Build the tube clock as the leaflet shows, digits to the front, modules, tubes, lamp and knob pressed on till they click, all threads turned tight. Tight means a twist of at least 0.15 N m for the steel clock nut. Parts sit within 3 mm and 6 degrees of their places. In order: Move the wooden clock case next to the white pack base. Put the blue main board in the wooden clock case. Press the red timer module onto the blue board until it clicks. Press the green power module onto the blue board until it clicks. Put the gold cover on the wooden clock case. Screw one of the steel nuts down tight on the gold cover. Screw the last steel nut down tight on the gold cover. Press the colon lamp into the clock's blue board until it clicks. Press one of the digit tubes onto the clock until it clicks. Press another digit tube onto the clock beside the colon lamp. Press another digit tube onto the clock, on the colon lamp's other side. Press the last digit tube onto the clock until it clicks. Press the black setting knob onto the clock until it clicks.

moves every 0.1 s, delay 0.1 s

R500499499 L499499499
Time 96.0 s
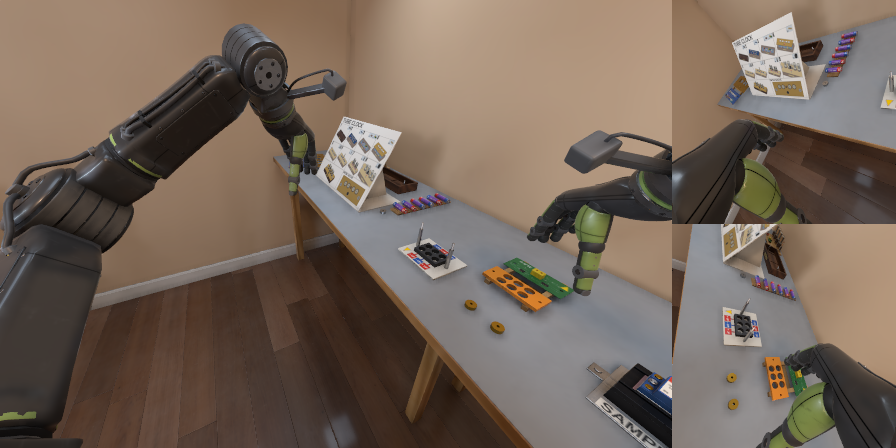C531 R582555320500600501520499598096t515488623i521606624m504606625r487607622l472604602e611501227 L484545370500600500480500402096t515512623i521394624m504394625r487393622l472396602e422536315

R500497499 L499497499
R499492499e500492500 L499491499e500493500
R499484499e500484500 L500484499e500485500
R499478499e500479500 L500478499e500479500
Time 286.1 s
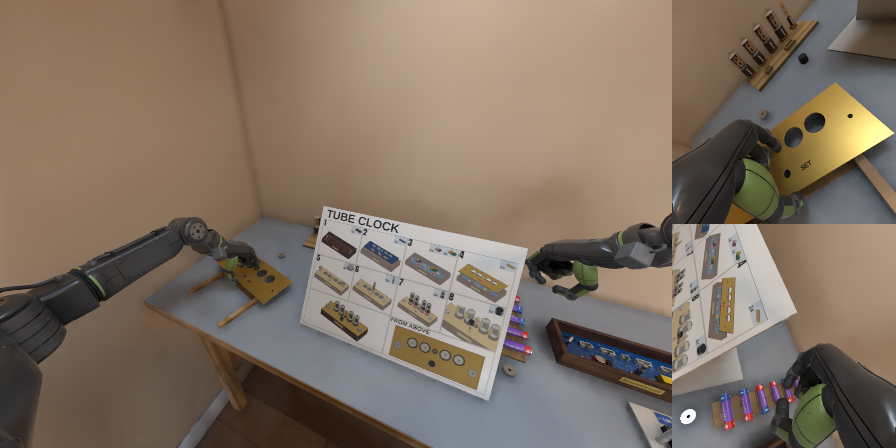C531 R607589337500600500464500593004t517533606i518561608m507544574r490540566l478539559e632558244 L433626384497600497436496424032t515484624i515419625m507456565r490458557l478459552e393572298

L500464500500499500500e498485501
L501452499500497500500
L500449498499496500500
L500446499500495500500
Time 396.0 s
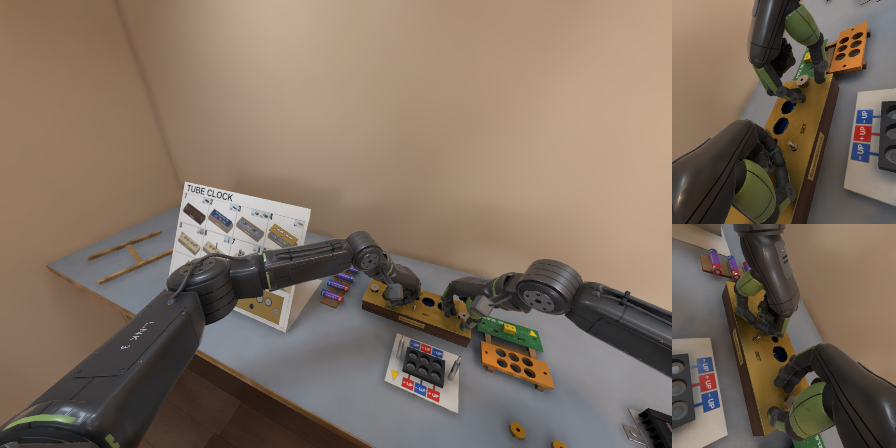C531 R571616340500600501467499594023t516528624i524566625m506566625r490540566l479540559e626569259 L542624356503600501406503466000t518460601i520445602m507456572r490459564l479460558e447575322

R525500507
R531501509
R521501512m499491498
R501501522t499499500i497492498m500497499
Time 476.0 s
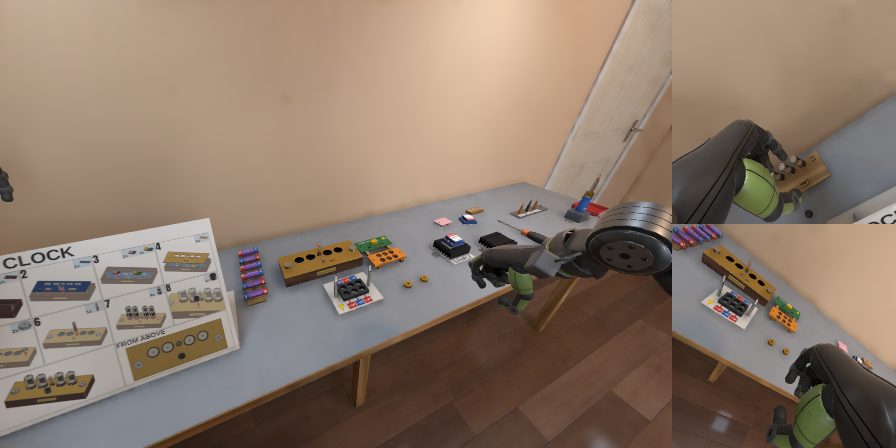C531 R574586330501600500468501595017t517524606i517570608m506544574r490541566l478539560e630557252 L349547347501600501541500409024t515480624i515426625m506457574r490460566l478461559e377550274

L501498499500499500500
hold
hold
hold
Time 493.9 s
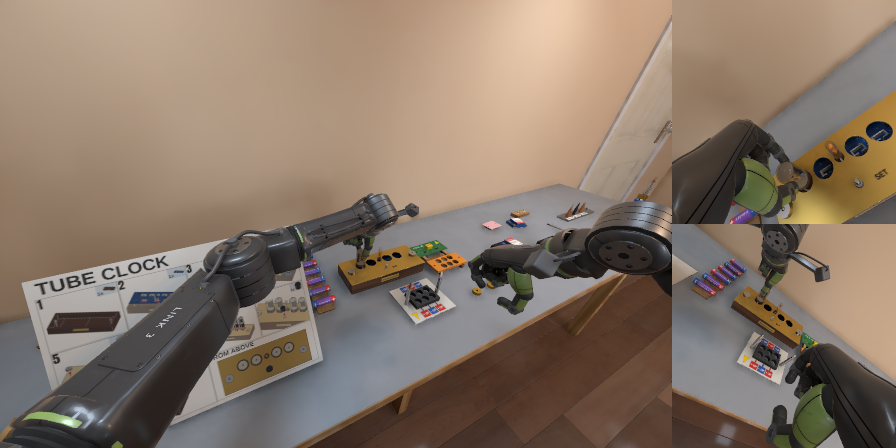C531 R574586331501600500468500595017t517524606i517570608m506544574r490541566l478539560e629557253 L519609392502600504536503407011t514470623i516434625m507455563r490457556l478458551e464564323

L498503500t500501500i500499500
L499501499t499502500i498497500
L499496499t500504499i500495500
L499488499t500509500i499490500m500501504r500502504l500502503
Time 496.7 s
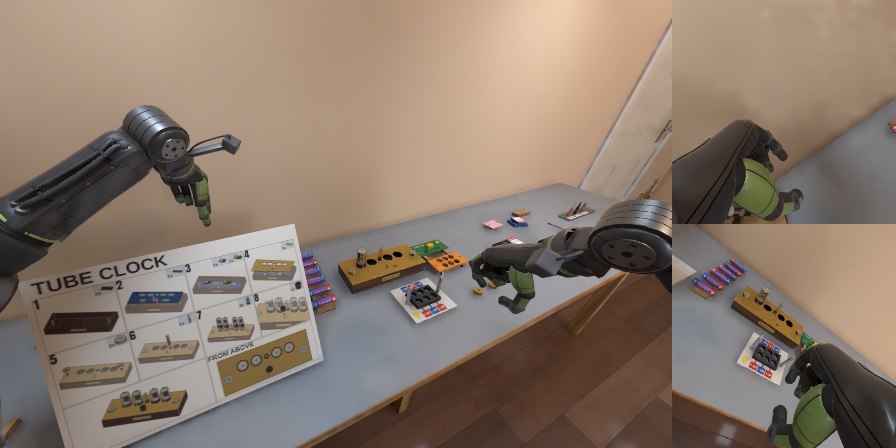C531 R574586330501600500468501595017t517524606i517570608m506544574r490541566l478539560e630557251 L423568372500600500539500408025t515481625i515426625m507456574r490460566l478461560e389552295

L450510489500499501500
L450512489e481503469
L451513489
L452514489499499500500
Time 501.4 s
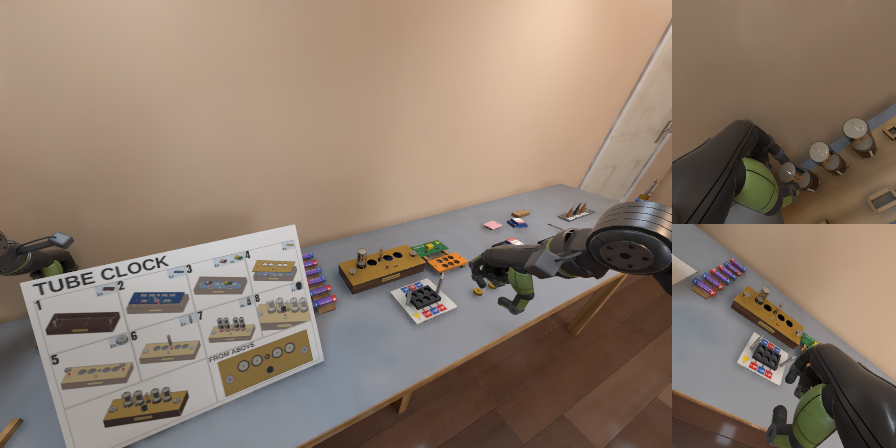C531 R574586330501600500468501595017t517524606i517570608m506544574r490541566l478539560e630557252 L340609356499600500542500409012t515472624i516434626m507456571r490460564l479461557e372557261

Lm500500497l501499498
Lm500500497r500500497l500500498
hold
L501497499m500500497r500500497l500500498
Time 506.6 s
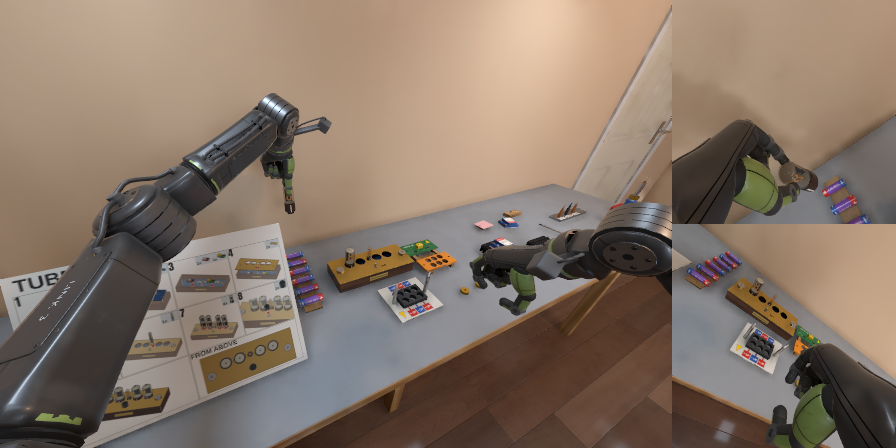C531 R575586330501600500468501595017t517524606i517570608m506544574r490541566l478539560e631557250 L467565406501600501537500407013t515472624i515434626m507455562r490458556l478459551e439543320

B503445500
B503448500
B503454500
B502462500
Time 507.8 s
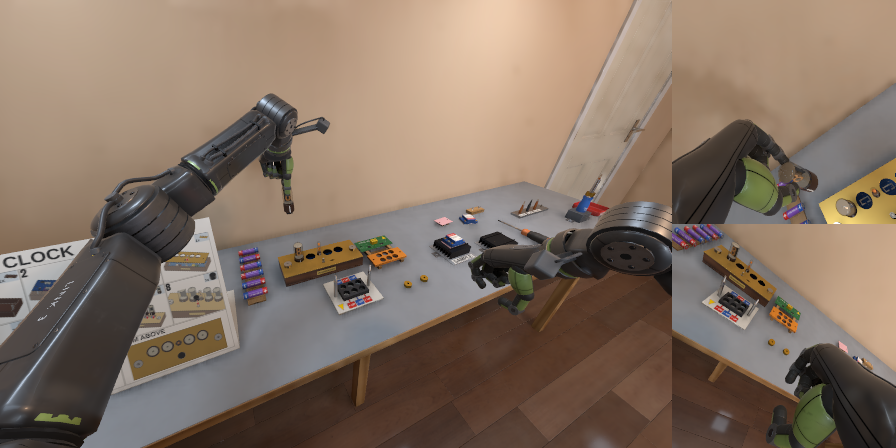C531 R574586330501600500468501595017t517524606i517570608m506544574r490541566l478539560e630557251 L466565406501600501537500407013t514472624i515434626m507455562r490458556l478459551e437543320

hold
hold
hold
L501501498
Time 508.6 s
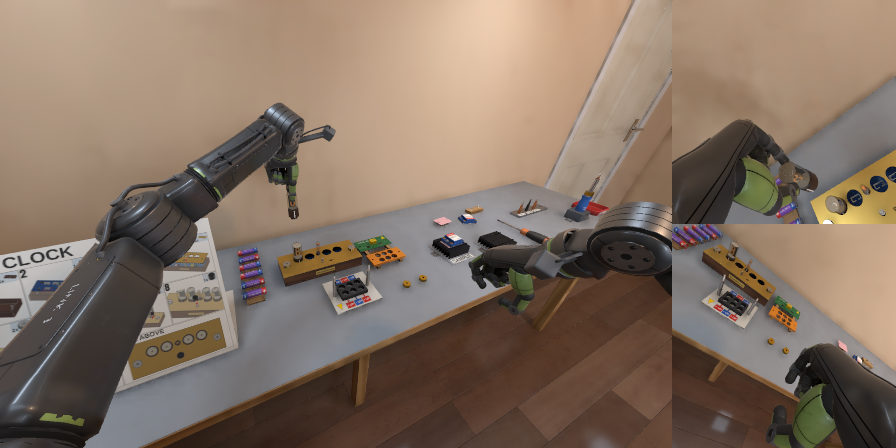C531 R574586330501600500468501595017t517524606i517570608m506544574r490541566l478539560e630557251 L470571404501600501537501407013t514472624i515434626m507455562r490458556l478459551e437547321

L517545493
L510547495
L504541498e498519500
L501531499e499512500
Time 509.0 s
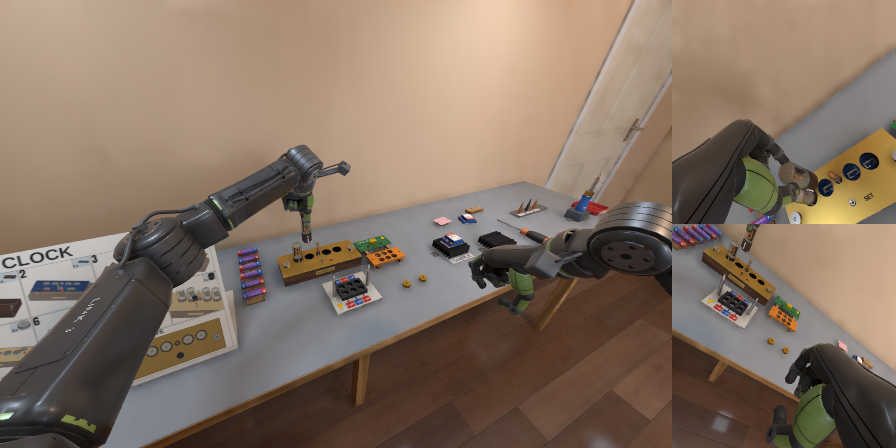C531 R574587330501600500468501595017t517524606i517570608m506544574r490541566l478539560e629557251 L478591402501600501537501407013t514472624i515434626m507455562r490458556l478459551e436558322

L499516499
hold
hold
hold
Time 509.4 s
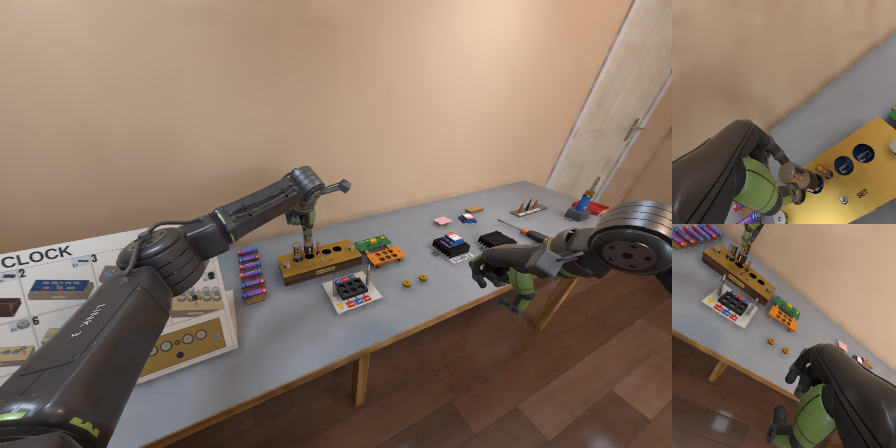C531 R574586330501600500468501595017t517524606i517570608m506544574r490541566l478539560e630557251 L479599402501600501537501407013t514472624i515434626m507455562r490458556l478459551e435561322

hold
hold
L499499499
L498499498
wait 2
Lt502487497
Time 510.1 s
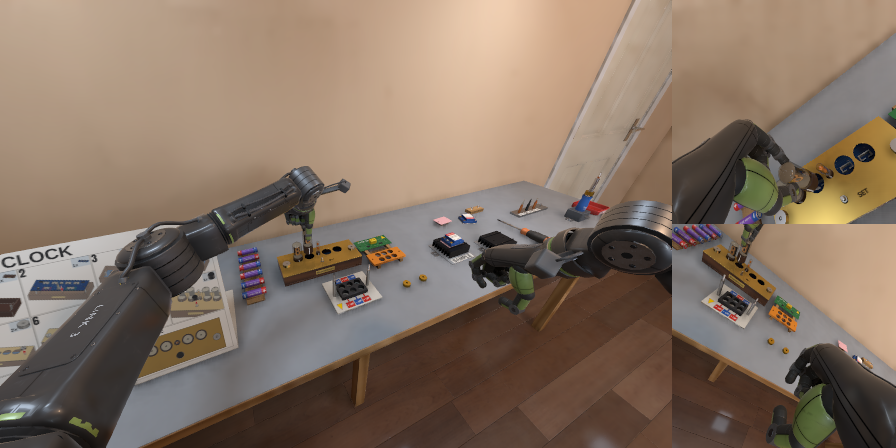C531 R574586330501600500468501595017t517524606i517570608m506544574r490541566l478539560e630557251 L478599402501600501537501407013t514472624i515434626m507455562r490458556l478459551e435561322

hold
L500501500
L501504500500501501500
L501507500
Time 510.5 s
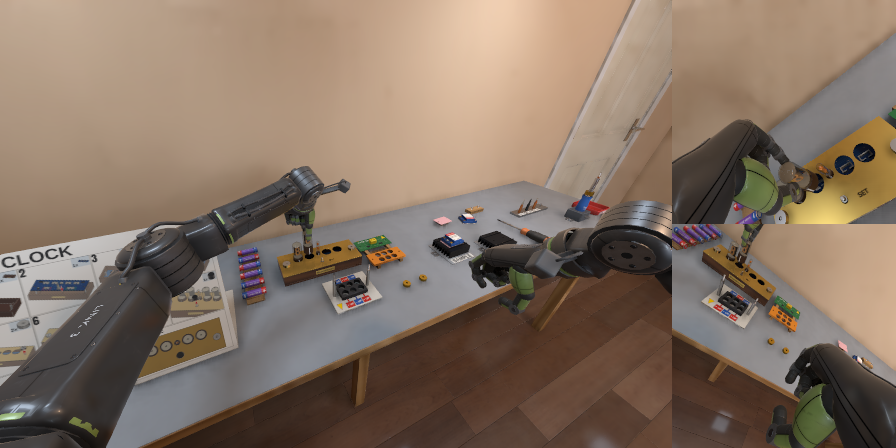C531 R574586330501600500468501595017t517524606i517570608m506544574r490541566l478539560e630557251 L478600402501600501537501407012t515472625i515434626m507455562r490458556l478459551e435561322

L500507500
L499505499
hold
L499499499
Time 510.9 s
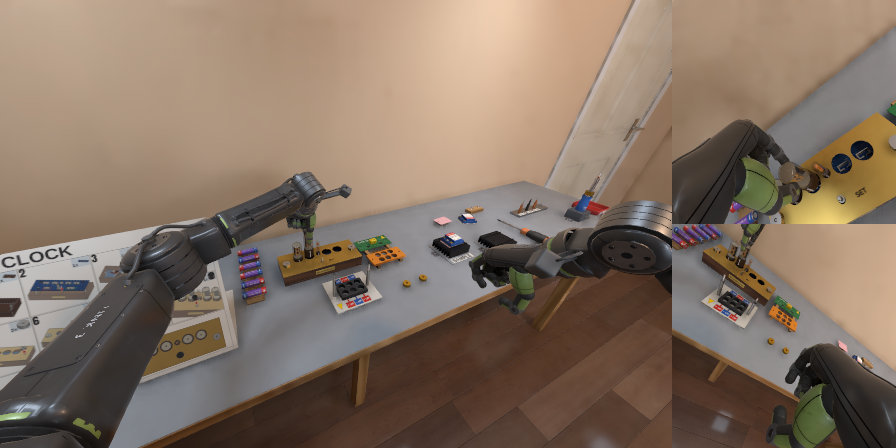C531 R574586330501600500468501595017t517524606i517570608m506544574r490541566l478539560e630557251 L479603402500600501536501407012t515472625i515434626m507455562r490458556l478459551e435562322

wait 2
L500499499
L500501499500500499500
L499502499
L499503499
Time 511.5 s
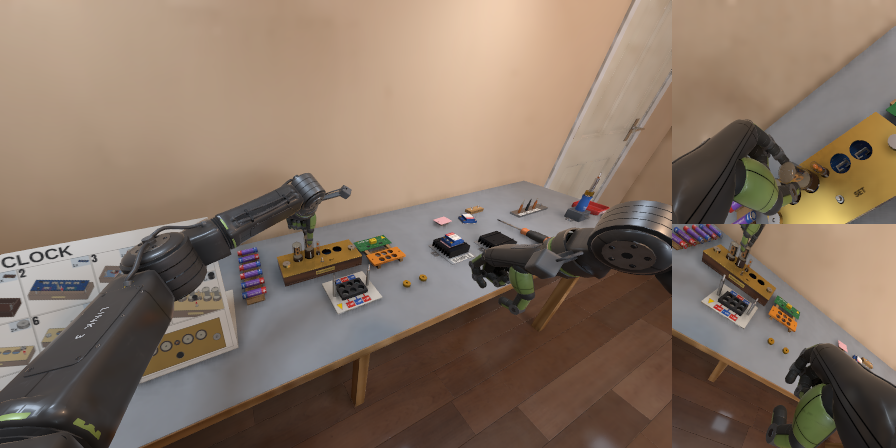C531 R574586330501600500468501595017t517524606i517570608m506544574r490541566l478539560e630557251 L479604402501600501536501407012t515472625i515434626m507455562r490458556l478459551e435563322

L499503499
L499503499
L499503499
L499503499
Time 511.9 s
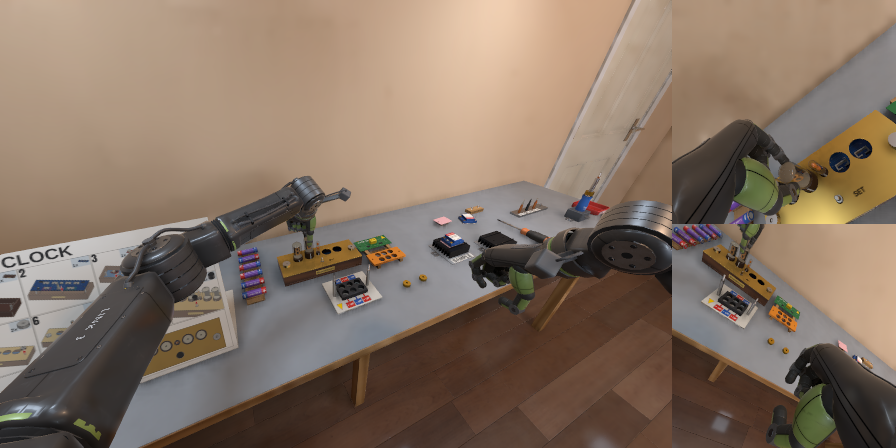C531 R574586330501600500468501595017t517524606i517570608m506544574r490541566l478539560e630557251 L479605402501600501536501407012t515472625i515434626m507455562r490458556l478459551e435564322

L499503499
L499503499
L500502499
L500502499
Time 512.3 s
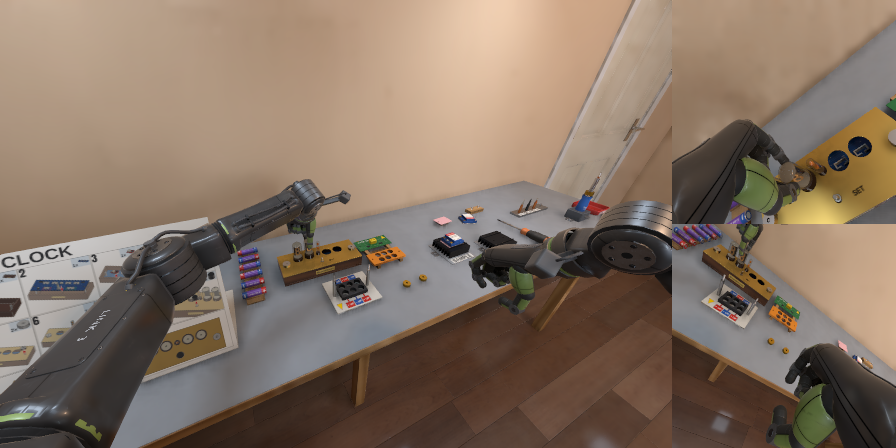C531 R574586330501600500468501595017t517524606i517570608m506544574r490541566l478539560e630557251 L479607402501600501536500407012t515472625i515434626m507455562r490458556l478459551e435565321

L500502499
hold
hold
L499499499
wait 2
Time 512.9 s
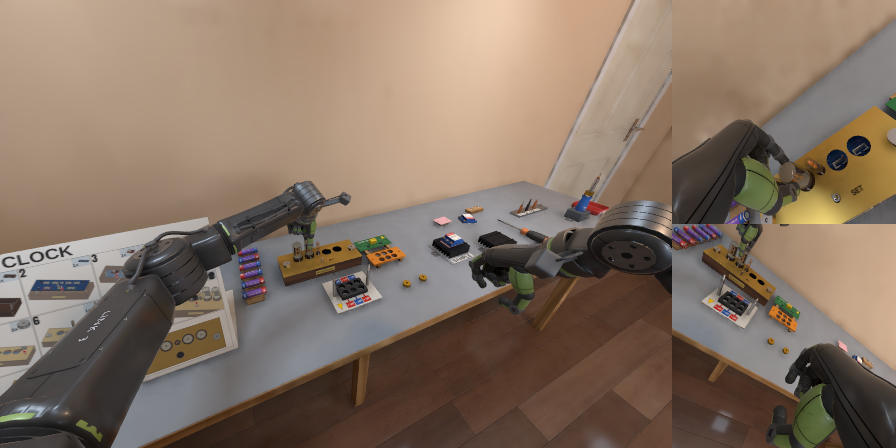C531 R574586330501600500468501595017t517524606i517570608m506544574r490541566l478539560e630557251 L479608402501600501536501407012t515472625i515434626m507455562r490458556l478459551e435565321

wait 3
L499501499t501479493i503521493m500500502r500500501l500500501
L499503499t503468487i506532486
L499506499t504464484i507535483m500500501r500499500
L499508499t504464484i507536483l501500499
L499511499
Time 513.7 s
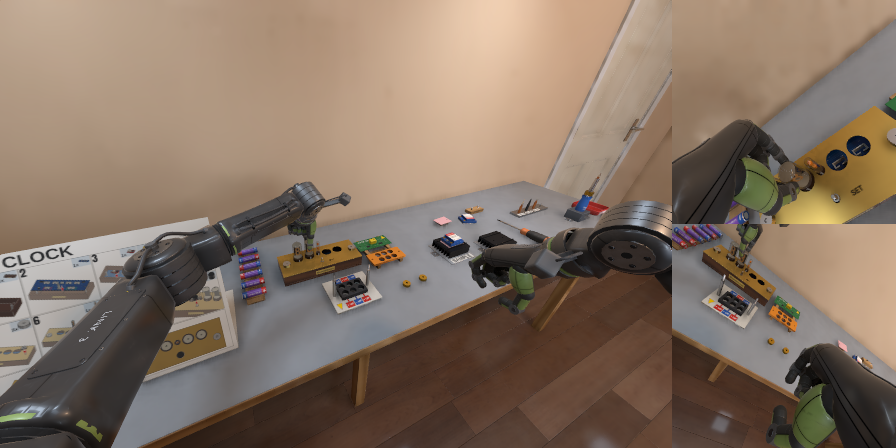C531 R574586330501600500468500595017t517524606i517570608m506544574r490541566l478539560e630557251 L479608402501600501536501407011t515471624i515435625m507455564r490458557l478458552e435566322

L499513499m500500499
L499515499
L499516499
L498517499
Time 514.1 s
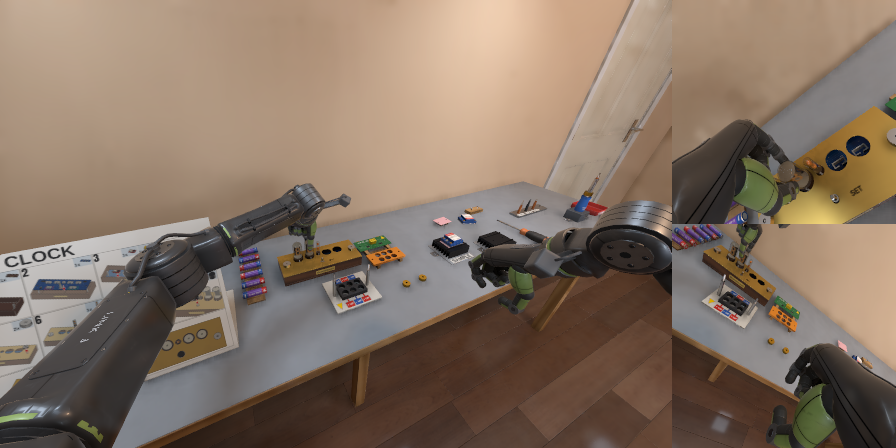C531 R574586330501600500468500595017t517524606i517570608m506544574r490541566l478539560e629557252 L479609403501600502536502407011t515470624i515435625m507455563r490457556l479459551e435566323

hold
L499518499
hold
L499519499
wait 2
L499511499t503473490i505528489
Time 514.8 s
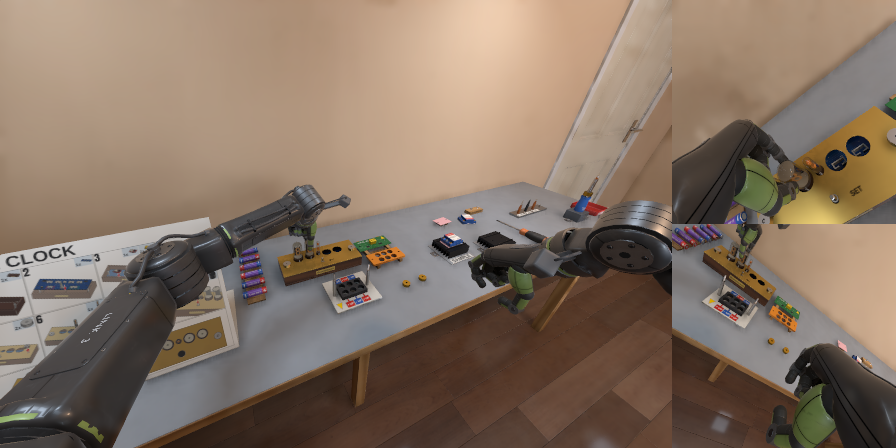C531 R574586331501600500468500595017t517524606i517570608m506544574r490541566l478539560e629557253 L479609404501600503536502407011t515470624i515435625m507455563r490457556l479459551e435567323

L499505499t501490498i502510498
L499503500t500501500i500499500
L499502499t500503500i499497500
L499497498t500504500i499495500
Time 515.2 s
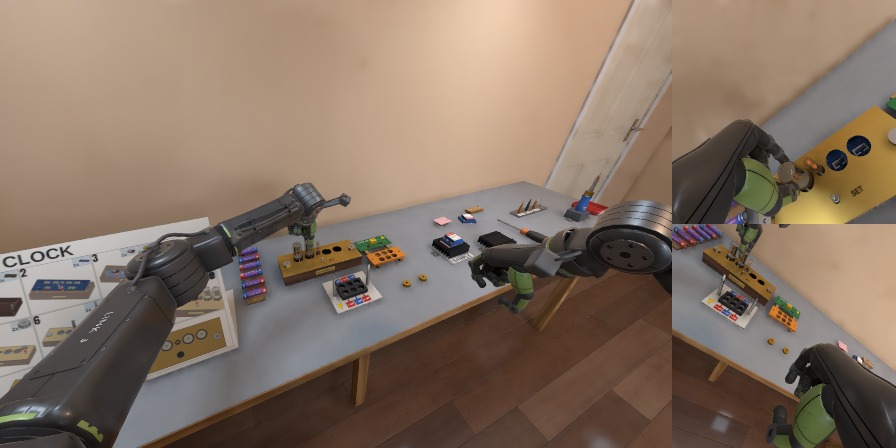C531 R574586330501600500468501595017t517524606i517570608m506544574r490541566l478539560e629557252 L479609403501600501537501407014t514473624i515434626m507455563r490457556l479459551e436566322

L499488498t501510500i500489500m500501505r500502503l500500503
L499477498i500492500m500502507r500501503l500501503
L496472497t500505500i500497500m500502508r500502507l501502506
L483471494m499500506l500501503
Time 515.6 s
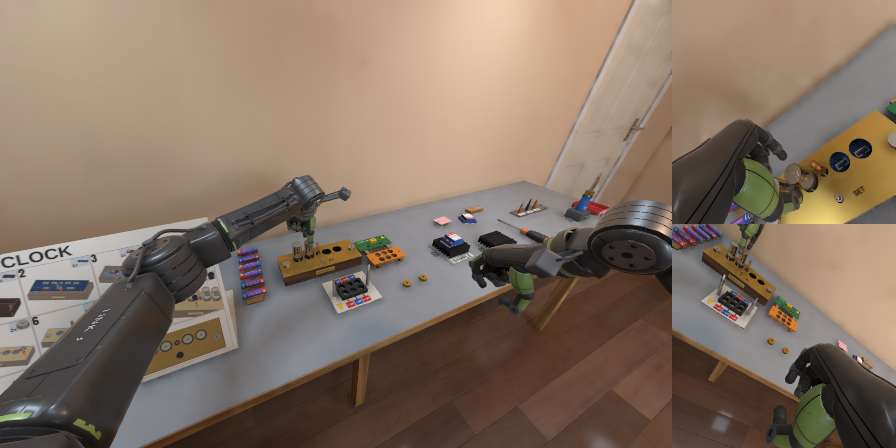C531 R574586330501600500468501595017t517524606i517570608m506544574r490541566l478539560e630557251 L479603402501600501536501407026t515482624i515424626m507457568r490458559l478459553e435564321

L469473490500499500500t500499500m499499505r500500504
L459475488t500499500r500500502l500500502e465490491
L455478486499499500500r500500502e463490488
L453478485
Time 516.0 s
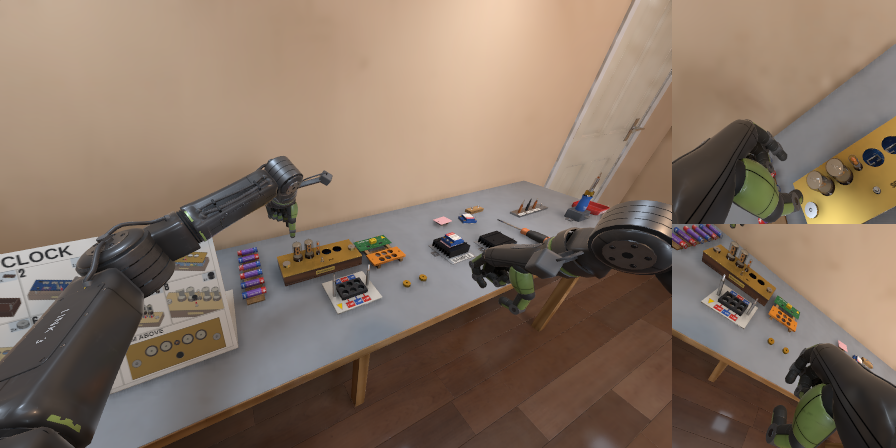C531 R574586330501600500468501595017t517524606i517570608m506544574r490541566l478539560e630557251 L465592398501600501537501407025t515481624i515426626m506457574r490459564l478460557e424560319

L454478485l500500502
L455480485499499500500r500501501
L454481485
L453484485l501501501
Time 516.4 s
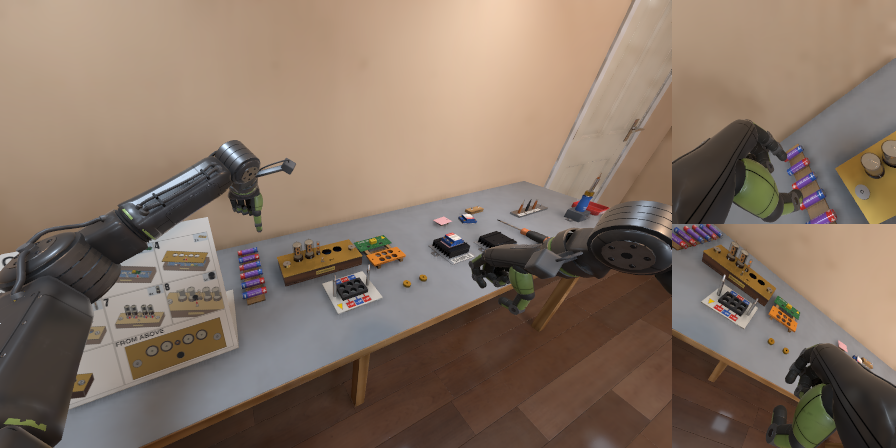C531 R574586330501600500468501595017t517524606i517570608m506544574r490541566l478539560e630557251 L445583391501600500539500408025t515481624i515426626m506456574r490460566l478460559e409557312

L452486485500499501500
L452489484e473495478
L451491484499499500500
L451494484499499500500
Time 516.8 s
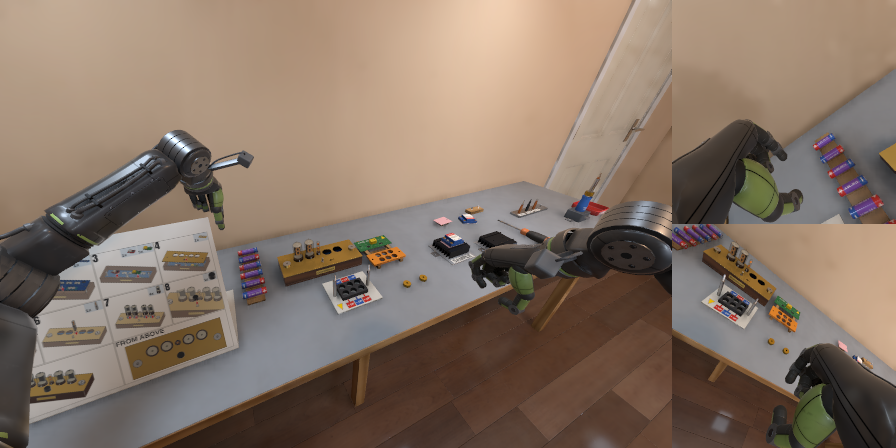C531 R574586330501600500468501595017t517524606i517570608m506544574r490541566l478539560e630557251 L424578385500600500540500408025t515481624i515426626m506456574r490460566l479461560e396556302

L451497484
L451499484500499500500
L451501484499499500500
L452501484499499501500
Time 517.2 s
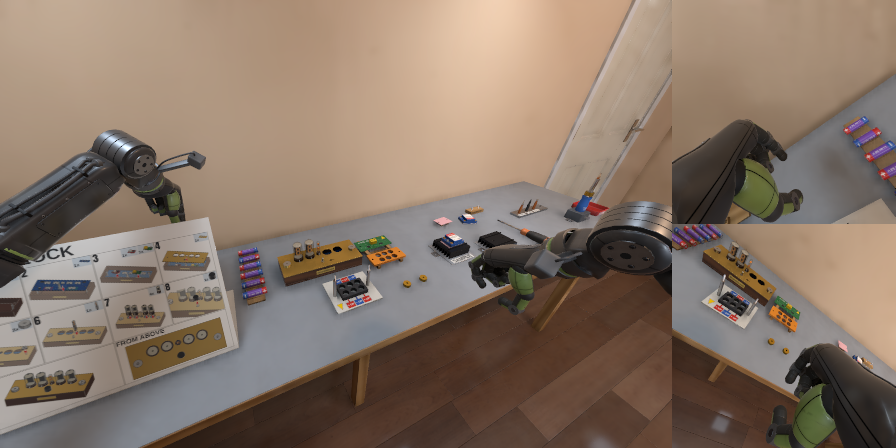C531 R574586330501600500468501595017t517524606i517570608m506544574r490541566l478539560e630557251 L402578378500600499541499409025t515481624i515426626m506456574r490460566l479461560e386556291

L455501484
L463500487500499500500
L472500490
L485500494
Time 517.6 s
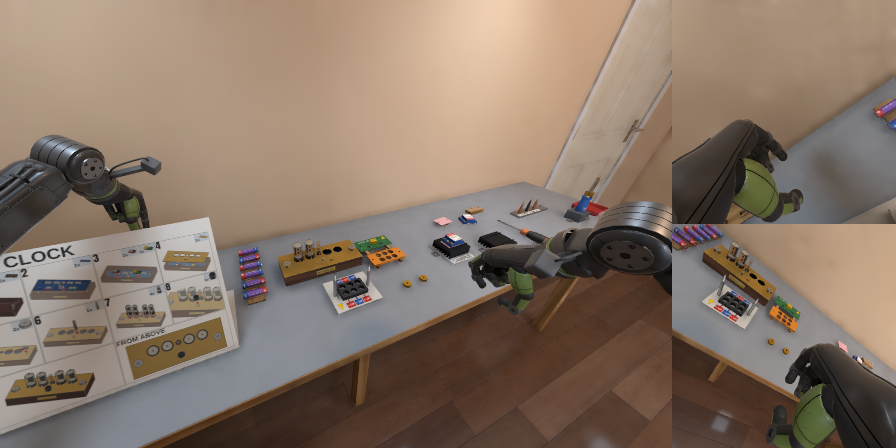C531 R574586330501600500468501595017t517524606i517570608m506544574r490541566l478539560e630557252 L384579372500600498542498409025t515481624i515426626m506456574r490460566l479461560e380557282

hold
hold
hold
hold
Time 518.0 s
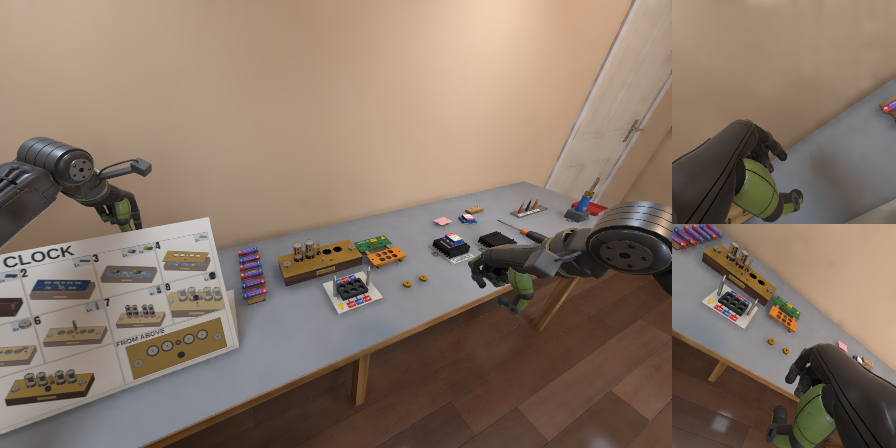C531 R574586330501600500468501595017t517524606i517570608m506544574r490541566l478539560e630557251 L381579371500600498542498409025t515481624i515426626m506456574r490460566l479461560e379557280

hold
L502498498
hold
hold
hold
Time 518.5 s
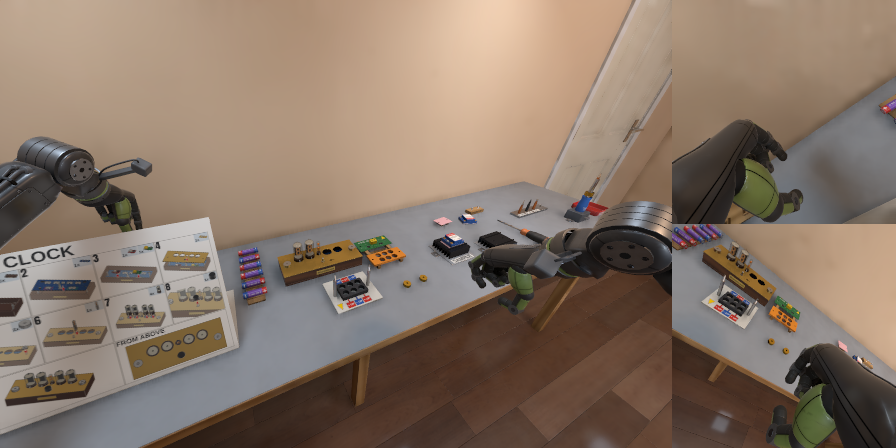C531 R574586330501600500468501595017t517524606i517570608m506544574r490541566l478539560e630557251 L381579371500600498542498409025t515481624i515426626m506456574r490460566l479461560e379557280

B499502500
B497508500
B494517500
B490527500
B487535500
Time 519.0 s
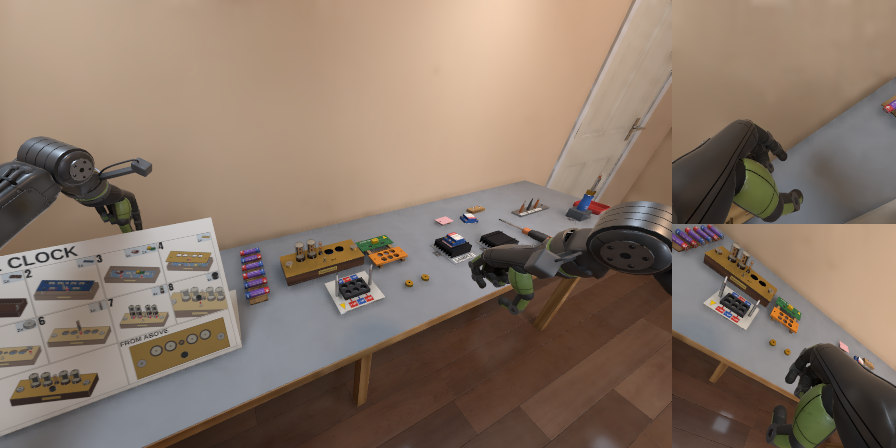C531 R574587330500600500468500595017t517524606i517570608m506544574r490541566l478539560e628557251 L381578371499600498542498409025t515481624i515426626m506456574r490460566l479461560e377557279

B484542500
B482548499
B480553499
B478557500
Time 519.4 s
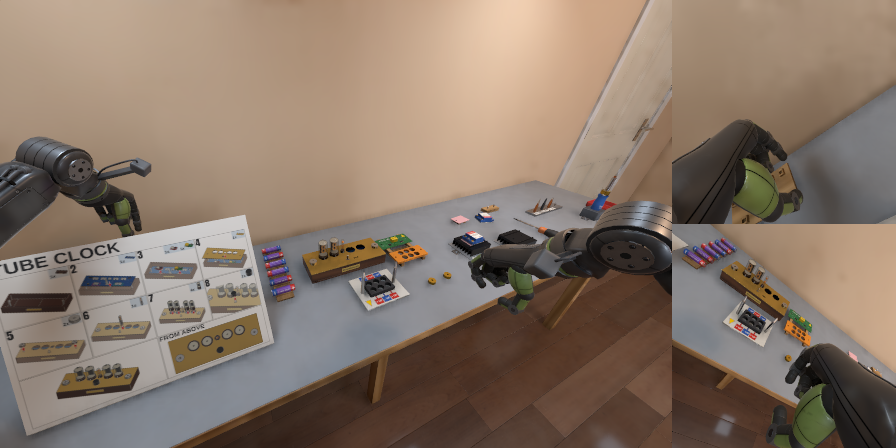C531 R574586330501600500468500595017t517524606i517570608m506544574r490541566l478539560e630557251 L381579371500600498542498409025t515481624i515426626m506456574r490460566l479461560e378557279

B477560500
B477561499
B478562499
B478560500
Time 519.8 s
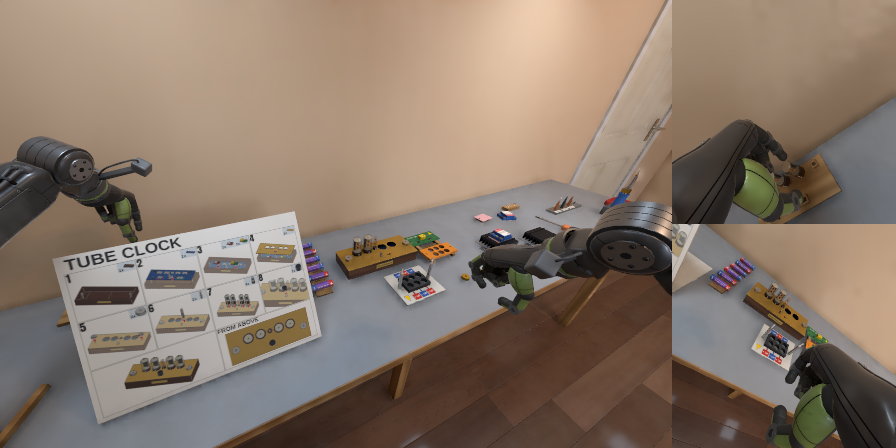C531 R574586330501600500468501595017t517524606i517570608m506544574r490541566l478539560e630557251 L381579371500600498542498409025t515481624i515426626m506456574r490460566l479461560e379557280

B479557500
B480553500
B482548499
B484542499
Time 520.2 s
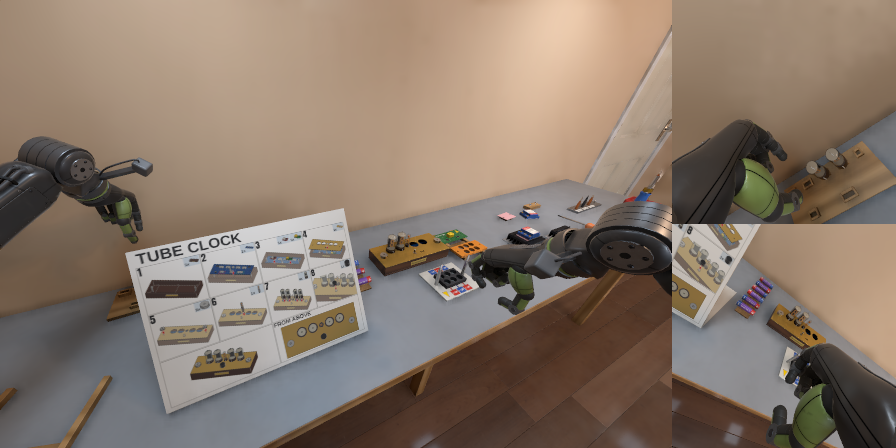C531 R574586330501600500468501595017t517524606i517570608m506544574r490541566l478539560e631557251 L382579371500600498542498409025t515481624i515426626m506456574r490460566l479461560e379557280

B487535500
B490527500
B493518500
B497508500
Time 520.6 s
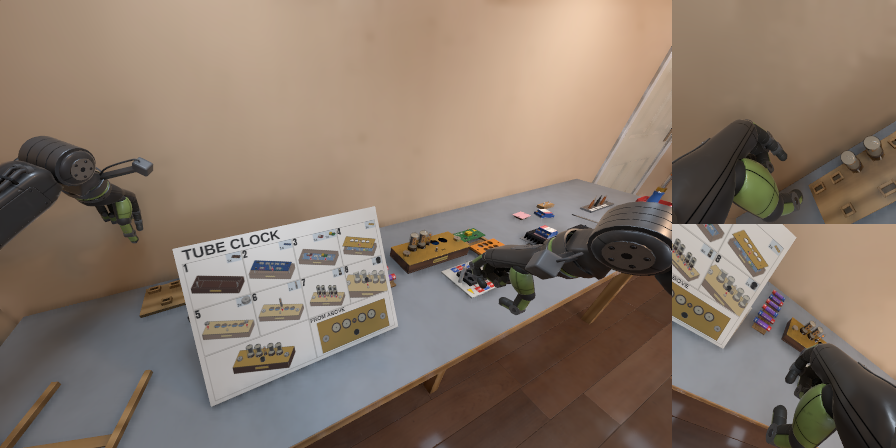C531 R575586330501600500468501595017t517524606i517570608m506544574r490541566l478539560e631557251 L382579371500600498542498409025t515481624i515426626m506456574r490460566l479461560e380557280

hold
hold
hold
hold
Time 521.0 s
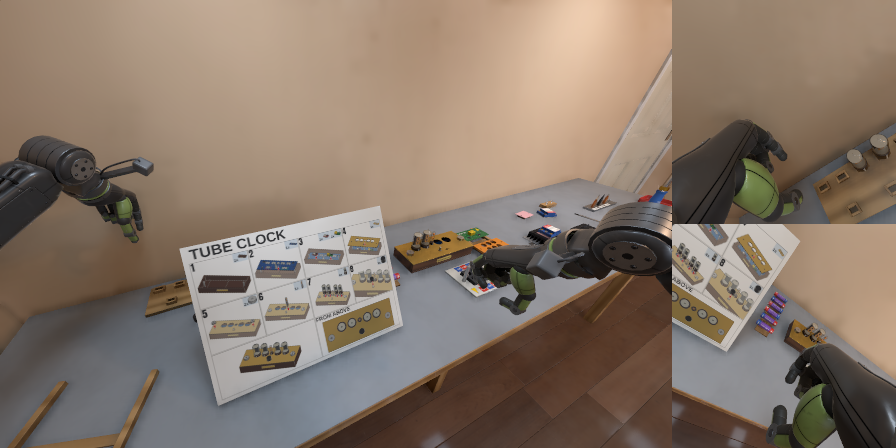C531 R575587330501600500469501595017t517524606i517570608m506544574r490541566l478539560e630557251 L382578371500600498542498409025t515481624i515426626m506456574r490460566l479461560e379557280

hold
hold
hold
hold
